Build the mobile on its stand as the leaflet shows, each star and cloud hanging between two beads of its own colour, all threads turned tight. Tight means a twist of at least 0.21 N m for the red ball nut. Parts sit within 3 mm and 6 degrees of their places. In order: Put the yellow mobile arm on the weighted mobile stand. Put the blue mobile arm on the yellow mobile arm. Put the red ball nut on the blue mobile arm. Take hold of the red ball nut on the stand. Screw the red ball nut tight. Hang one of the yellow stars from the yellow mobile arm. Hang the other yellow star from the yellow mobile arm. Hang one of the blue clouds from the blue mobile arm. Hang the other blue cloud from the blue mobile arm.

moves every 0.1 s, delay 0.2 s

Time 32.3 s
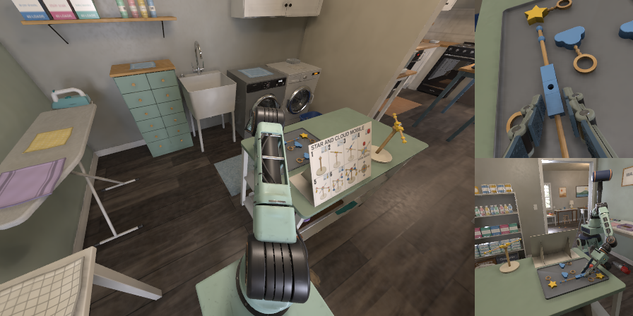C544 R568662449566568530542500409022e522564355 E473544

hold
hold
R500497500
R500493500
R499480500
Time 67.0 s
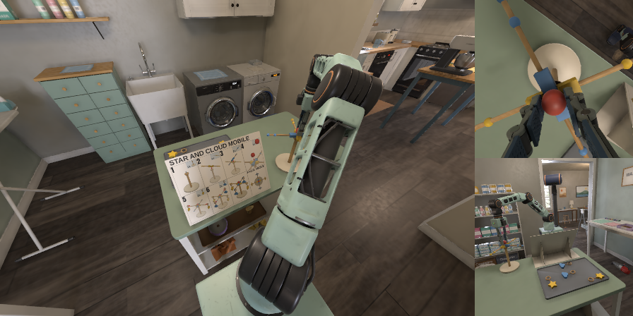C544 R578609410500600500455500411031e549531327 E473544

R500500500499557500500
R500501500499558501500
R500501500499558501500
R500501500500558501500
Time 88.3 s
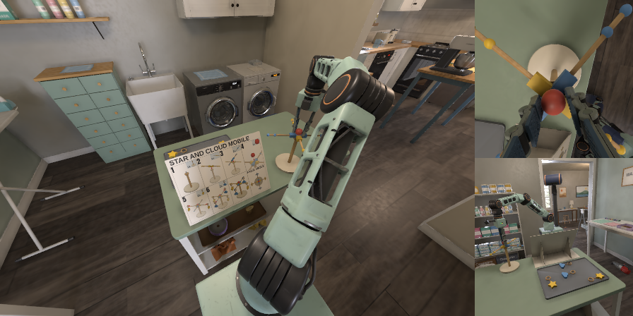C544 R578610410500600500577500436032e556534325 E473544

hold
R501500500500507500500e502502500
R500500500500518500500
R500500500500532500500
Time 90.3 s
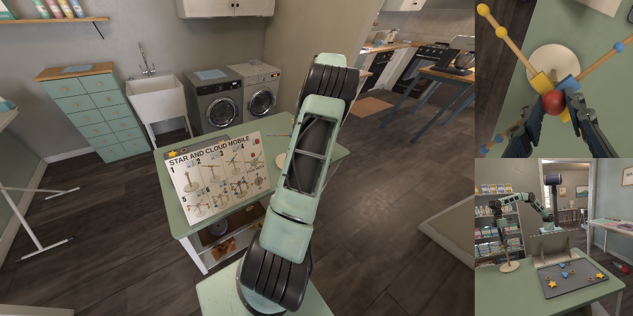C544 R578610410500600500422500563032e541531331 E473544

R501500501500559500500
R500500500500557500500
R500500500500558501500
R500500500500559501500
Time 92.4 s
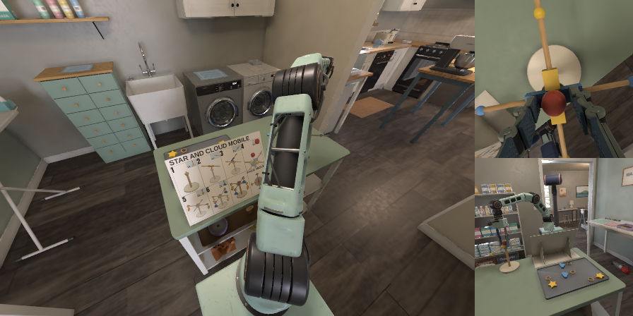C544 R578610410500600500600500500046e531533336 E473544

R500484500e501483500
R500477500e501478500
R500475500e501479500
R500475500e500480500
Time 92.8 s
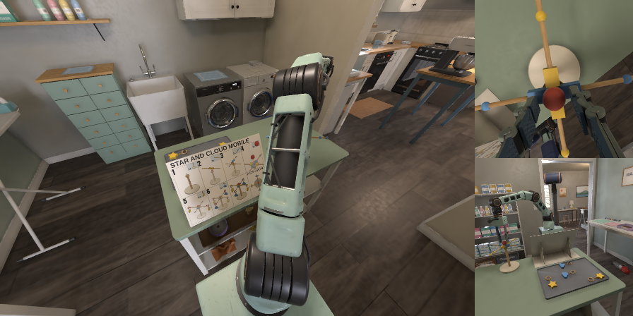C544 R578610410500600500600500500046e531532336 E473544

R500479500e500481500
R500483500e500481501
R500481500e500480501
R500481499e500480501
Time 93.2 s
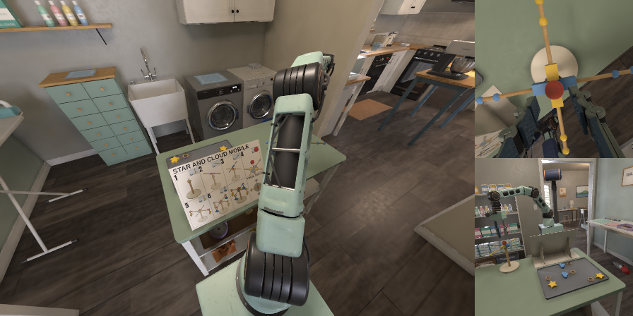C544 R578608410500600500600500500046e531532336 E473544

R500485500e500481501
R500493500e500487501
hold
hold
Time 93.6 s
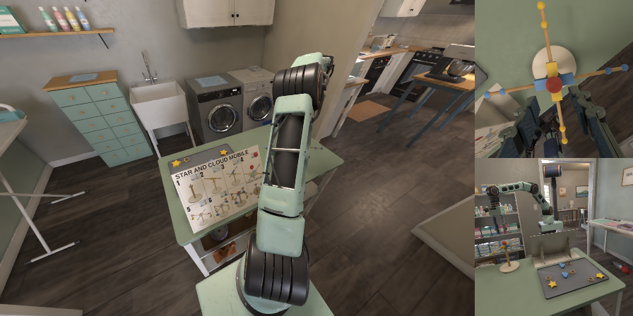C544 R578610410500600500600500500046e531533336 E473544

hold
hold
hold
B500496500
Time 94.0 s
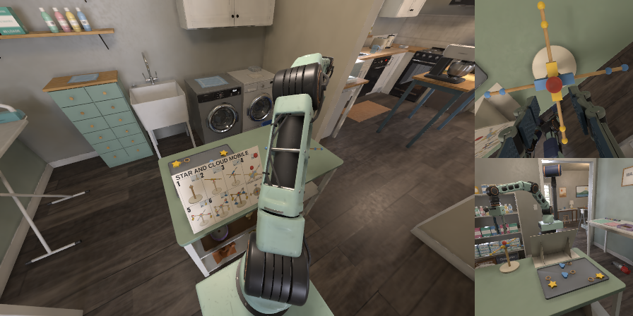C544 R578610410500600500600500500046e531532336 E473544

B501490500
B501482500
B501475499
B502470499
B502468499
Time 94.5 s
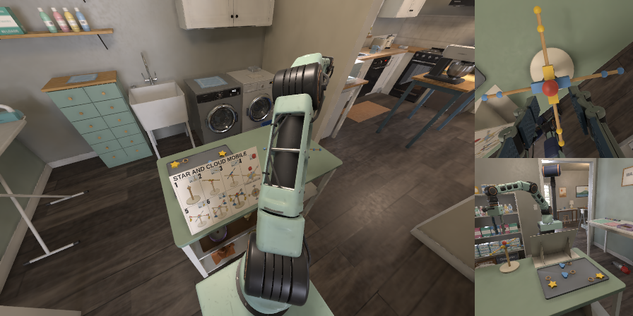C544 R578610410501600500600499500046e531532336 E473544

B502469500
B502471500
B501475500
B501482499
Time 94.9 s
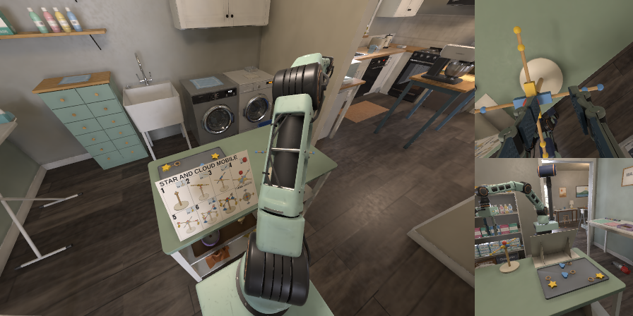C544 R578610410500600500600500500046e531532336 E473544

B501490500
hold
hold
hold
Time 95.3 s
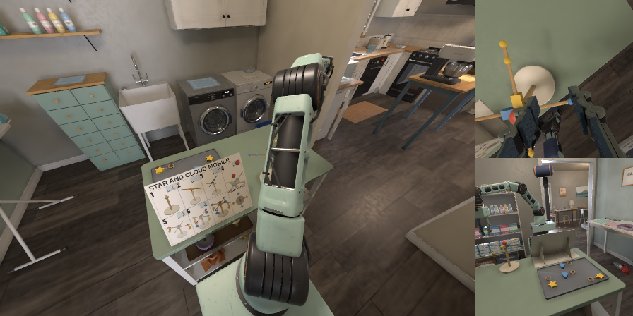C544 R578610410500600500600500500046e531533336 E473544

hold
hold
R496488499500499501500
R490475497501497502500
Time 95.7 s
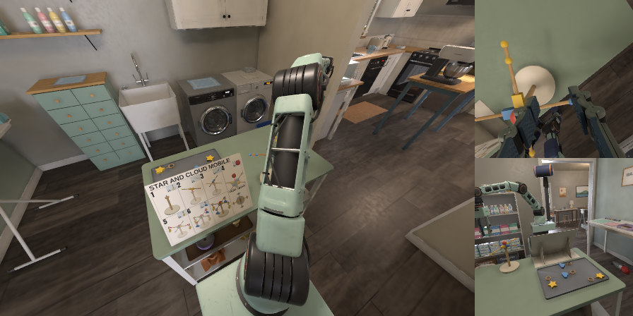C544 R578610410500600500600500500046e531532336 E473544

R475465493503492505500
R459465489504487509500
R447476488505483511500
R440491487507481512508
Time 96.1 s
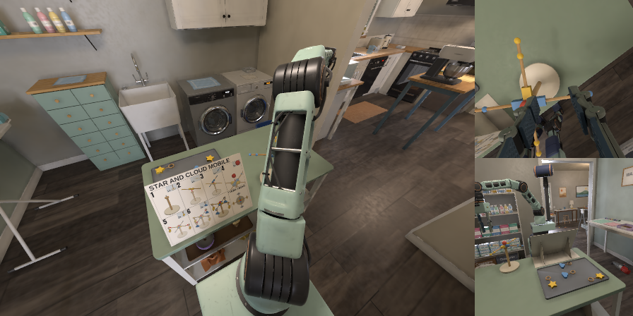C544 R572601409496600502600503506046e529528332 E473544

R437499488508480512500
R437500490509481512500
R437499492510481512500
R438499493511481512500
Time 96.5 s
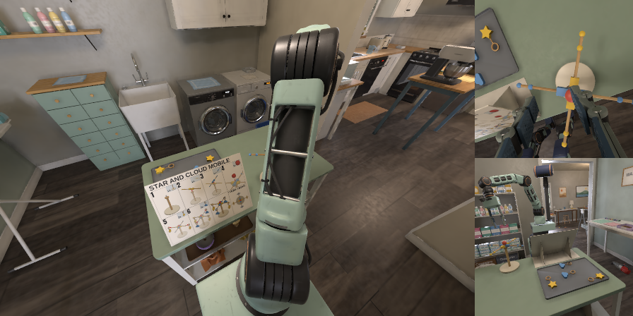C544 R544595404476597511591518537054e523514317 E473544

R439499495512482511500
R439499496513482511500
R438499498514482511500
R438499500515483510500
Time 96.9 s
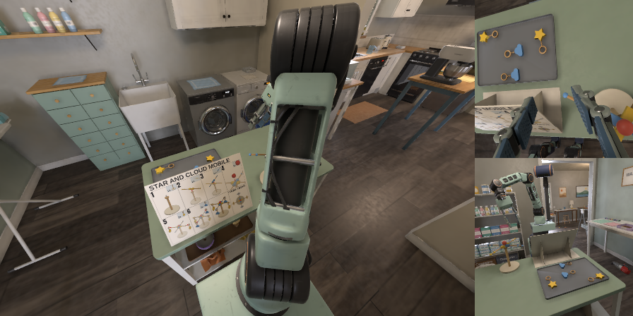C544 R521595402460590517576522561054e520510310 E473544

R439500501516484510500
R439502503517485510500
R440511505516487509500
R439523506514490507500
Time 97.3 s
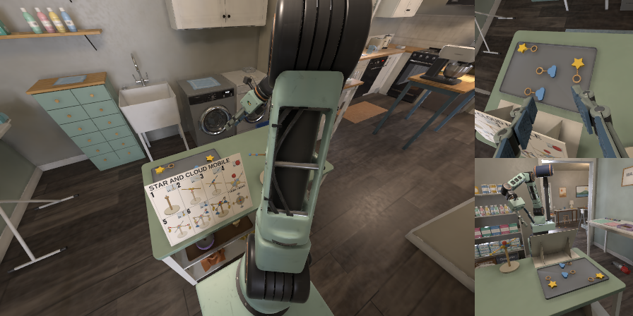C544 R493595403442578524554514583054e518508306 E473544

R440538508509494505500
R439550510505497503500
R439556512
R441556513
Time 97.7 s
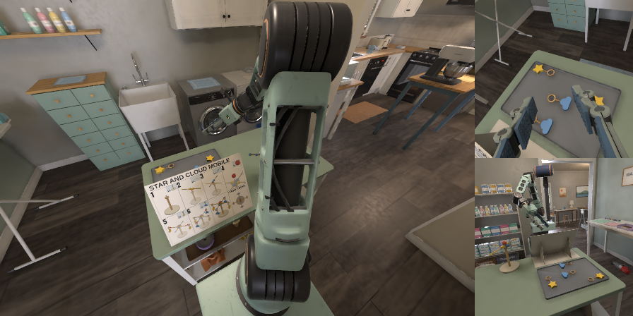C544 R464607407431566529539501592054e514514316 E473544

R440557514
R440559516
R439559518
R441557519
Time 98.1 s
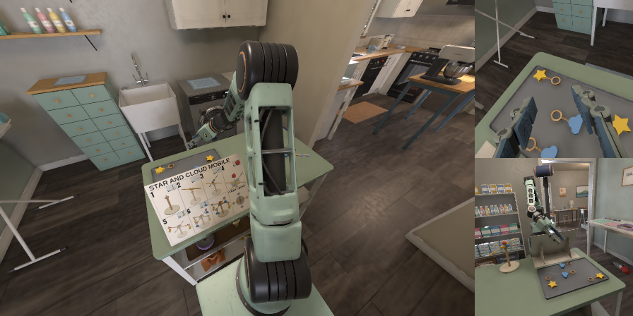C544 R441628413430566528538500593054e509524329 E473544

R442558520
R448556520
R462551516
R476546511
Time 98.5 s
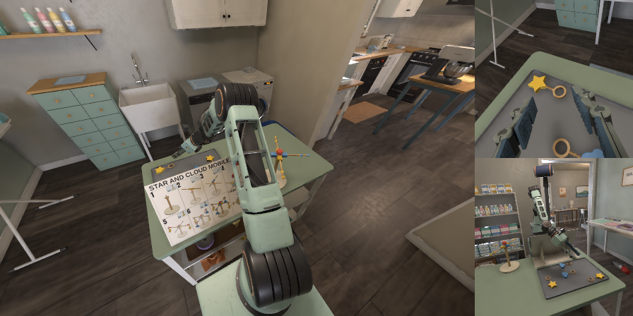C544 R416653421430566528538500593054e496546346 E473544

R491531507
R498518503
hold
hold
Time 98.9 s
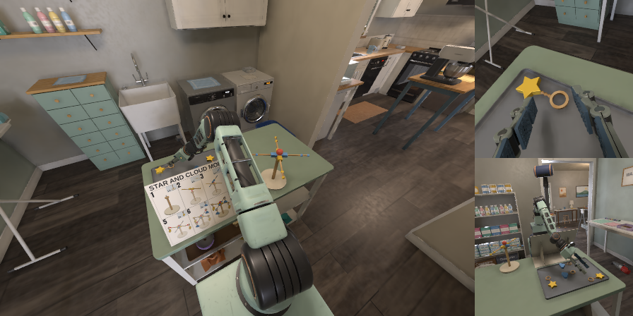C544 R404671425430566528538500593054e487565351 E473544

R500501501
hold
R499502500
R496507502
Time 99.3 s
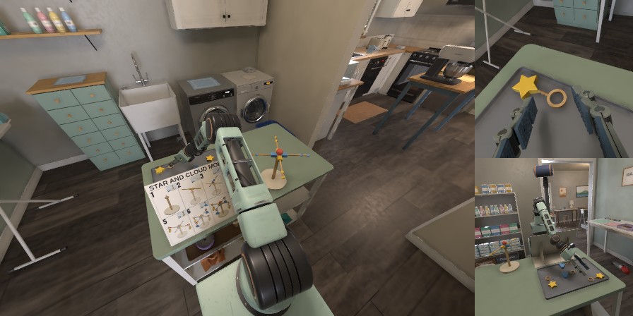C544 R404673426431566529539500592054e488567352 E473544

R491514504
R485523506500499500500
R481528506
R485522505
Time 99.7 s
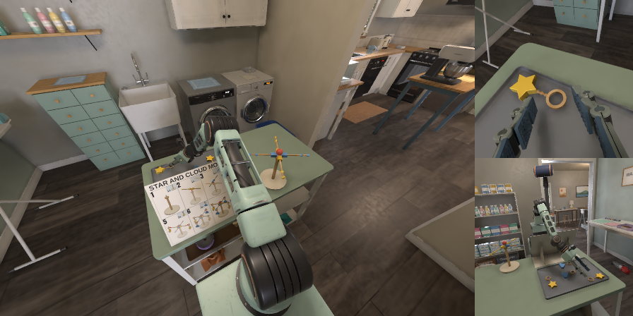C544 R402677428430566529538500592054e484574353 E473544

R491513503
hold
hold
hold
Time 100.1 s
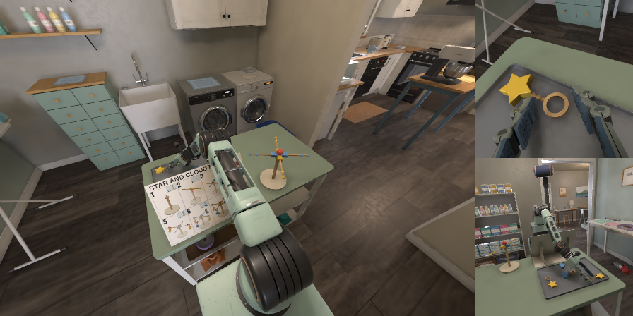C544 R396685429430566528537500593054e480582352 E473544

R500500500
R500500500500500501467
hold
R500500500500500500500
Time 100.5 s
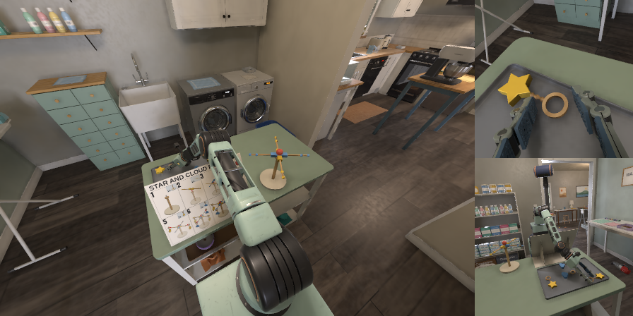C544 R396685430430565529538500593053e480582353 E473544

hold
hold
hold
hold
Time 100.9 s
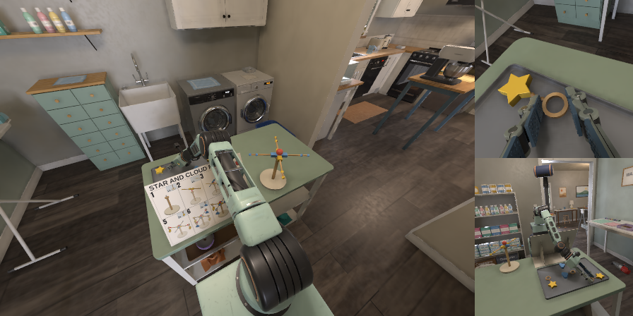C544 R396685429430565529538500593035e480582353 E473544

R500496500
R500489500
R500472500
R500457500
R501445500
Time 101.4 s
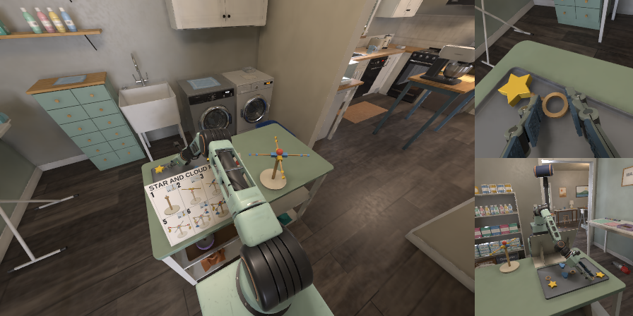C544 R396682429430565529538500593035e481581352 E473544

R501440499
R502437500
R505437502
R517439508
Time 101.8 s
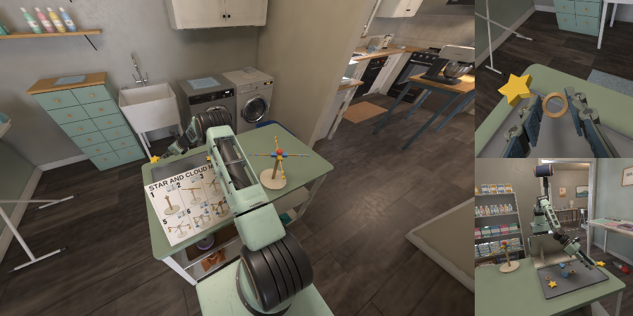C544 R397654430430565529538500592035e481558347 E473544

R532440515
R546451520
R554464524
R557481524
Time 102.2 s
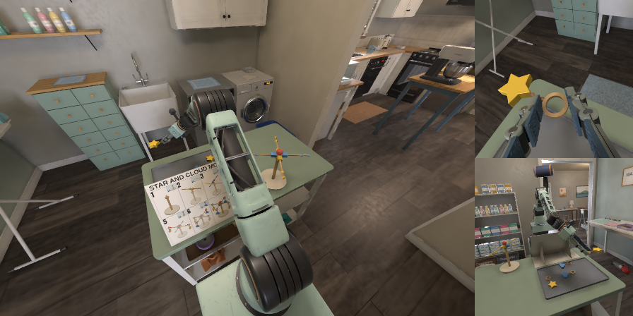C544 R407632434430565529538500592035e484546342 E473544

R558493522
R559499520
R559500518
R559501516500499500500
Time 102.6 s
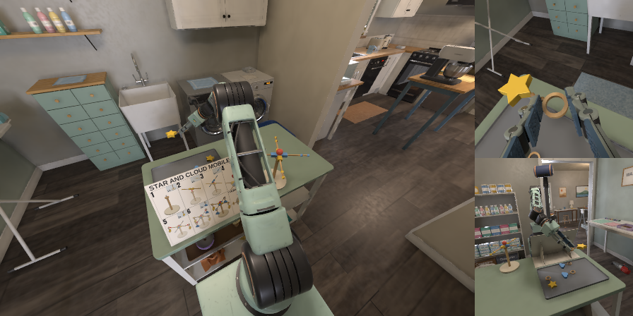C544 R435624443430565529538500592035e499543344 E473544

R558501515502499499500
R559501514507497498500
R559500511512494497500
R559500509519491495500
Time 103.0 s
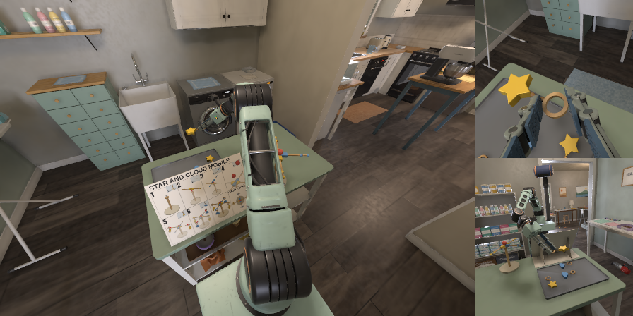C544 R461625449430565530536495593035e511545347 E473544

R559500508524489493500
R559500506526488491500e530495495
R560500505526488489500
R560500503526488488500
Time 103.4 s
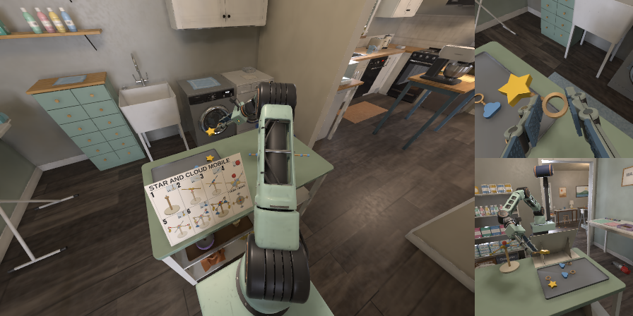C544 R483625451431562538522467592035e522544346 E473544

R561500502527488487500
R561500500526489486500
R560500498526489485500
R561500496526489484500
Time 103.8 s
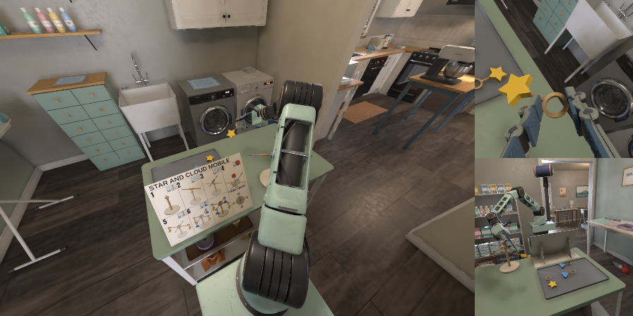C544 R513625451436557551493429570035e539542341 E473544

R560501494525490483500
R562501492525491482500
R561500491524491481500
R557501490522492481500
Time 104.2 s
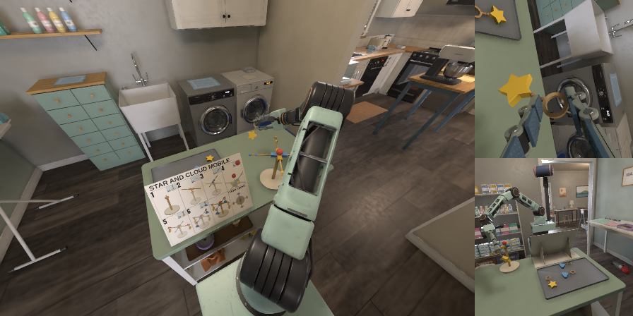C544 R539625447442552562463415537035e553542334 E473544

R550506491519493483500
R534521493513496488500
R518535497507498493500
R507535499
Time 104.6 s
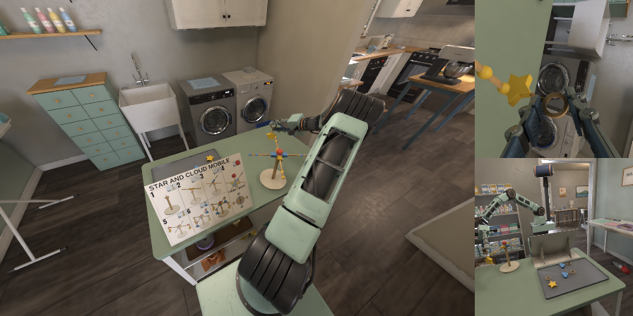C544 R559627443447548570442420511035e561544330 E473544

R502524500501500499500
R500512499
hold
R500500500
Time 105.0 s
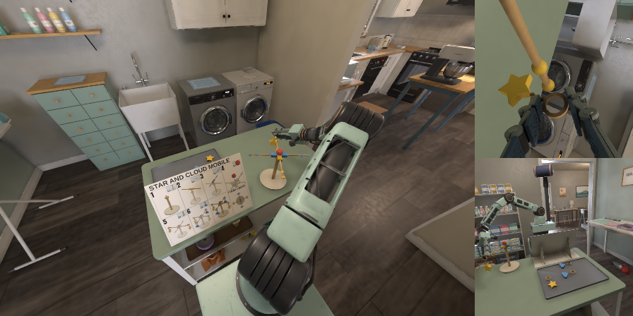C544 R561640443448548571438422507035e567552331 E473544

R500500500
hold
hold
R499500497
R498499492500499500500
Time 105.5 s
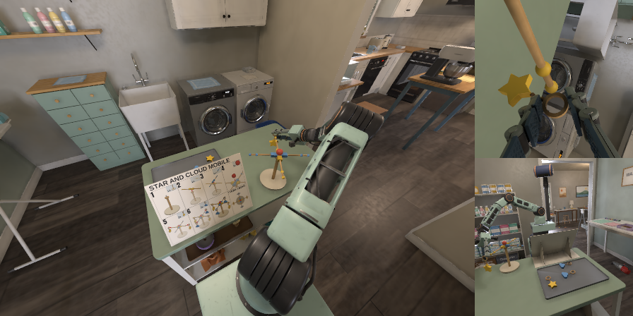C544 R561640442448548571438422507035e567552331 E473544

R497498486
R496498481499498500500
R496499480
R498500481
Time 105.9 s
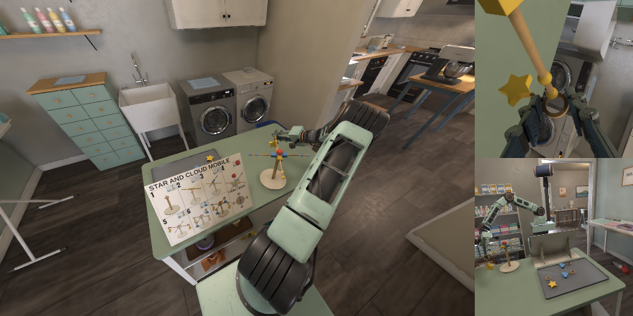C544 R560639437447548570438422507035e568549328 E473544

R499502481
R499503482
R499505488
R500505494
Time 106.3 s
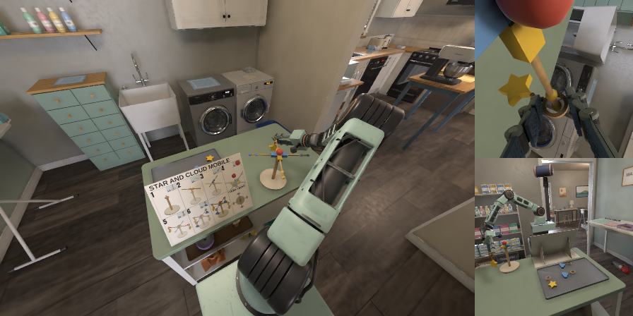C544 R559640429447548570438422507035e569545324 E473544

R500504498
hold
hold
hold
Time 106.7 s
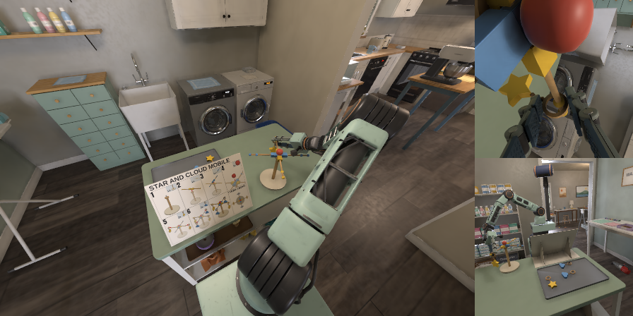C544 R559641427447548569438422506035e569545323 E473544

R499500500500500499518
hold
R500500500500500500500
hold
hold
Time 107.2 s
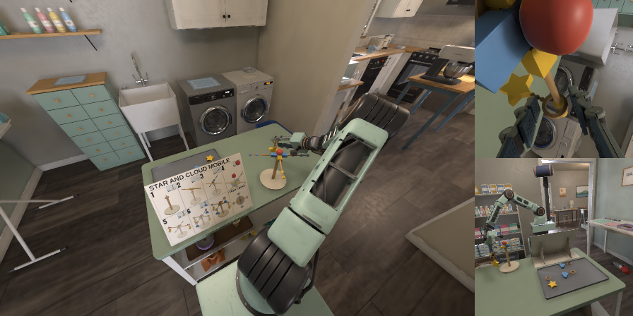C544 R559641427447549569437422506053e569545323 E473544

hold
hold
hold
R503496497
